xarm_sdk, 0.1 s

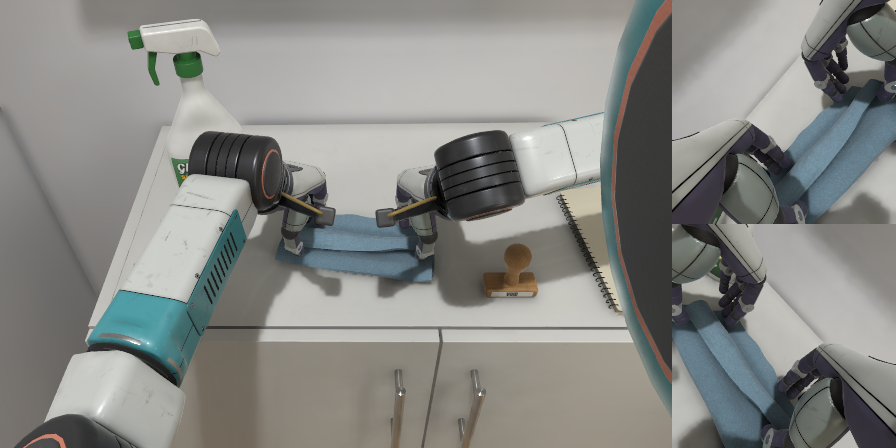R 479 -278 30, 2 -2 -100, 85 -53 3, 40, tips 15 20 122, 21 75 123, 4 75 123, -13 75 119, -27 78 107. L 583 -184 31, 2 -3 -100, -44 90 -3, 41, tips 15 -20 122, 21 -75 123, 4 -75 123, -13 -76 119, -28 -77 107. Camera 161 149 589, 52 -47 -71, -69 -72 -3
right.set_servo_cartesian([479.5, -277.9, 30.0, 178.3, 0.2, 58.0])
right.set_gripper_position(366)
right.move_thumb(15.1, 19.9, 121.9)
right.move_index(20.9, 75.0, 123.0)
right.move_middle(4.1, 75.0, 122.9)
right.move_ring(-12.7, 75.3, 119.4)
right.move_little(-27.5, 77.6, 107.2)
left.set_servo_cartesian([582.8, -183.9, 30.5, -178.3, 0.1, -154.0])
left.set_gripper_position(371)
left.move_thumb(14.9, -19.7, 121.9)
left.move_index(20.7, -75.4, 122.8)
left.move_middle(4.1, -75.3, 122.9)
left.move_ring(-12.6, -75.7, 119.3)
left.move_little(-28.0, -77.0, 107.3)

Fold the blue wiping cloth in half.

right.set_servo_cartesian([480.8, -278.5, 30.5, 174.0, 0.0, 58.0])
right.set_gripper_position(367)
right.move_thumb(15.2, 20.0, 122.0)
right.move_index(21.1, 75.8, 122.8)
right.move_middle(4.6, 75.6, 122.9)
right.move_ring(-12.3, 75.2, 119.0)
right.move_little(-27.4, 77.8, 107.0)
left.set_servo_cartesian([583.7, -185.0, 31.0, -174.0, 0.2, -153.9])
left.set_gripper_position(370)
left.move_thumb(15.2, -19.8, 121.6)
left.move_index(20.9, -75.9, 122.7)
left.move_middle(4.5, -75.8, 122.3)
left.move_ring(-12.5, -75.8, 119.3)
left.move_little(-28.0, -77.2, 107.0)
